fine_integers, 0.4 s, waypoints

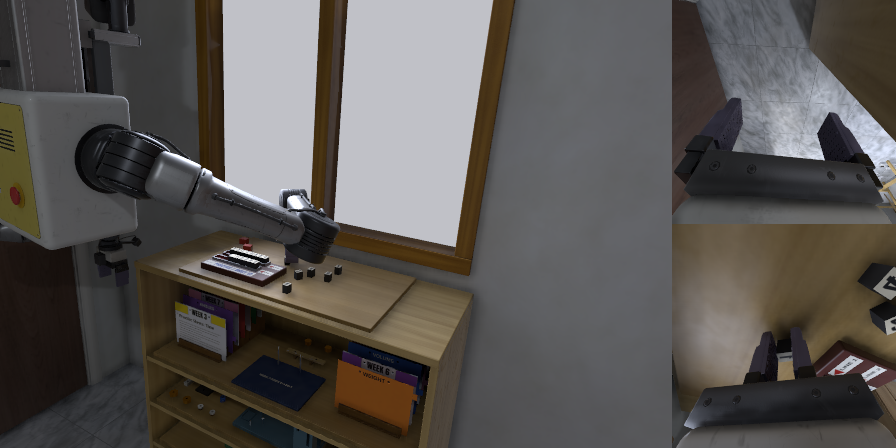R 547 -179 836, 1 0 -100, -71 -70 0, 19. L 278 353 694, 0 0 -100, 0 -100 0, 94. Base. Camera -394 -975 1326, 79 54 -29, 58 -81 6
54722,-17897,83636,-28960,12152,-114,1941,27768,35260,69390,-31413,-11,2,9400,0,0,0

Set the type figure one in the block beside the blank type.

54726,-17909,84846,-28958,12157,-110,0,27770,35254,69370,-31414,-14,0,9400,2,-2,1
